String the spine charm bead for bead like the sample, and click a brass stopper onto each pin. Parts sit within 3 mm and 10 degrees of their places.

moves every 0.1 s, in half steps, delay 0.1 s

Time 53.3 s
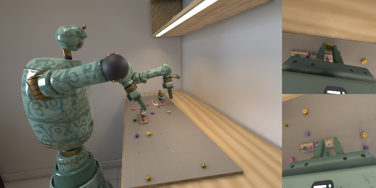C514 R501571454545589506512500401030e479506380 L554579527516599499499500400023e474536536

R528490481496492516500 L451414465500496502500
R530494481498490516500 L436426455500496502500e491510531
R528502481498490518500 L423448446e485498551
R528506481496490516500 L416470439500496502500e483480563
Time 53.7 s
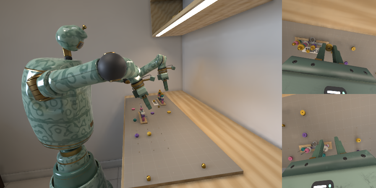C514 R508569450534594506519500402036e477505376 L543562520517599500502500400023e472538542

R528510481496490516500 L409490434e482478554
R528514481496492516500 L407506434498496504500e486490539
R526518483496492516500 L407516434e489498525
R522522486496490516500 L409524434500496504500e492502515
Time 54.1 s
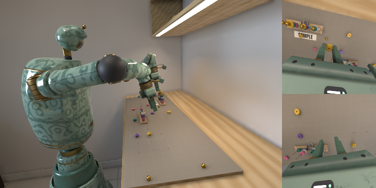C514 R514572446522597506525500403036e477507375 L524560506517598501505500400023e469535553

R513518491497492512500 L410530436500496504500
R505512494499496508500 L412536436
R500506498 L414544438498496502500
R500502500500500500500 L420548443
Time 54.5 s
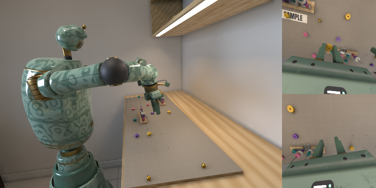C514 R516576444513599505530501405036e478509377 L506567493517599501507500400023e468536555

L440542457500498502500
L465532474500498502500
L483518488
hold
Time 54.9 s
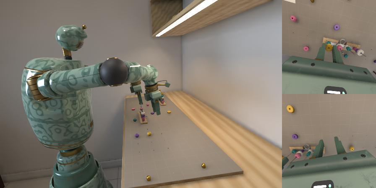C514 R517576444514599505530501405036e478509377 L496575486516599501509500400023e468539552

hold
hold
L498504500
L498510500
L498516502500500502500e496520498
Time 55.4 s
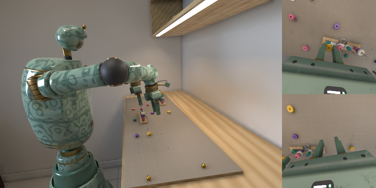C514 R517576445514599505530501405036e478509377 L495576486516599501509500400023e468540552

L500520500
L500530500500500500500
L500536500
L498532500
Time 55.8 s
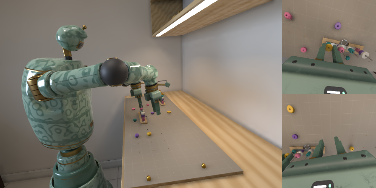C514 R517576445514599505530501405036e478509377 L496581486515599501509500400023e466545552

L498520500500500500510
L498508500500500500507
L498502500
hold
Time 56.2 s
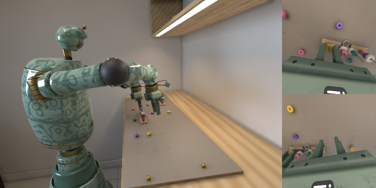C514 R517576445514599505530501405036e478510377 L495585486515599501509500400023e465549552

hold
hold
R498498502 L500494500
R496500518 L502474502
R496502538 L503452508500500498500
